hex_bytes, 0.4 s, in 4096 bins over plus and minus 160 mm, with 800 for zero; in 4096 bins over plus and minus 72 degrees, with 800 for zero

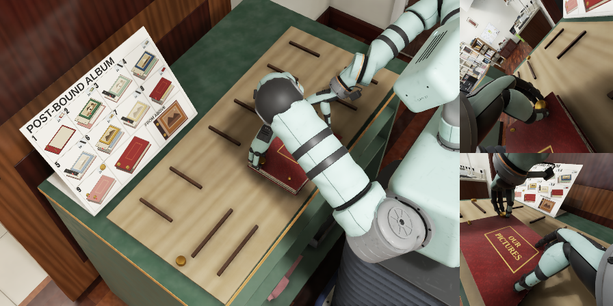R 146 1175 887, -19 82 -55, -95 -2 30, 52, tips 13 -9 104, 13 76 107, 6 36 62. L 5 1160 775, -1 100 -2, 53 3 85, 17, tips 14 -23 105, 20 -52 105, 5 -53 105. Base. Camera 1226, -5 82 57, 100 6 0

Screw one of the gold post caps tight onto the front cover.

8008008008008008006228008008008008008008008008008057FD819800800800C7A86C91186880F794825800787834800800800
